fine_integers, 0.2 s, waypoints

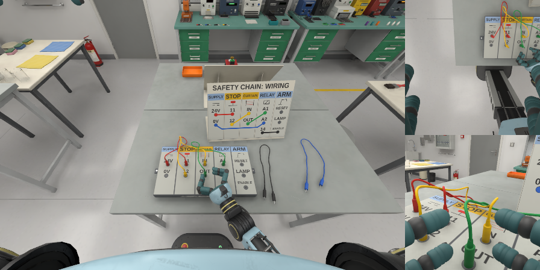R 379 -16 949, 86 50 -1, 50 -86 7, 36, tips 19 -26 111, 19 26 110, -19 26 111, -19 -26 111. L 468 272 1468, 0 0 -100, 0 -100 0, 112, tips 19 66 131, 19 -66 131, -19 -66 131, -19 66 131. Base. Head 0 53. Camera 127 1 1523, 61 0 -80, 0 -100 0
37854,-1585,94879,-19415,-6009,-19593,3629,1858,-2631,11060,1857,2618,11045,-1857,2631,11060,-1857,-2634,11062,46827,27212,146824,31400,1,-29,11170,1856,6609,13105,1857,-6613,13102,-1857,-6612,13102,-1857,6612,13102,0,0,0,9,9193

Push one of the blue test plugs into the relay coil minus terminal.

38858,-6584,96879,-20456,-6034,-18982,3618,1858,-2740,11103,1857,2759,11096,-1857,2751,11112,-1857,-2693,11051,46829,27201,146861,31407,-4,-1,11170,1856,6609,13105,1857,-6613,13102,-1857,-6612,13102,-1857,6612,13102,-34,16,1,56,9128
